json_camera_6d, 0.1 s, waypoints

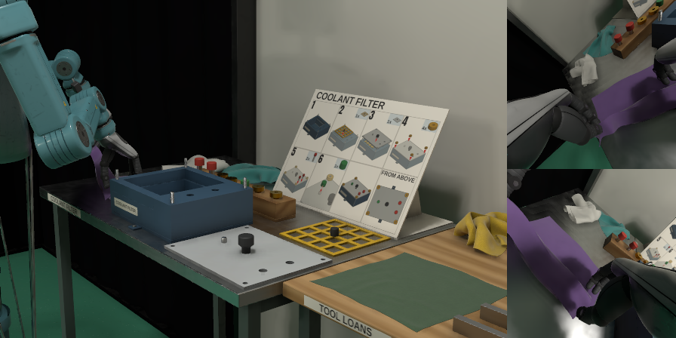R -345 38 1813, -17 97 16, 88 8 46, 36, tips 15 21 124, 21 72 125, 4 73 125. L -437 -71 1950, -19 98 9, -77 -9 -63, 0, tips 19 -43 123, 22 -56 126, 5 -47 122. Base. Camera 511, 0 -97 -24
{"right": {"position": [-0.345, 0.038, 1.813], "rotation": [-0.435, -0.217, 0.874, 0.884, 0.083, 0.460], "gripper": 0.036, "thumb": [0.015, 0.021, 0.124], "index": [0.021, 0.072, 0.125], "middle": [0.004, 0.073, 0.125]}, "left": {"position": [-0.437, -0.071, 1.950], "rotation": [0.610, 0.184, -0.770, -0.770, -0.089, -0.632], "gripper": 0.000, "thumb": [0.019, -0.043, 0.123], "index": [0.022, -0.056, 0.126], "middle": [0.005, -0.047, 0.122]}, "base": [0.000, 0.000, 0.000]}

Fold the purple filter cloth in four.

{"right": {"position": [-0.344, 0.055, 1.817], "rotation": [-0.435, -0.218, 0.874, 0.884, 0.081, 0.461], "gripper": 0.037, "thumb": [0.015, 0.022, 0.124], "index": [0.022, 0.072, 0.125], "middle": [0.004, 0.072, 0.125]}, "left": {"position": [-0.437, -0.071, 1.950], "rotation": [0.610, 0.184, -0.770, -0.772, -0.081, -0.631], "gripper": 0.000, "thumb": [0.020, -0.070, 0.109], "index": [0.020, -0.033, 0.115], "middle": [0.005, -0.043, 0.120]}, "base": [0.000, 0.000, 0.000]}
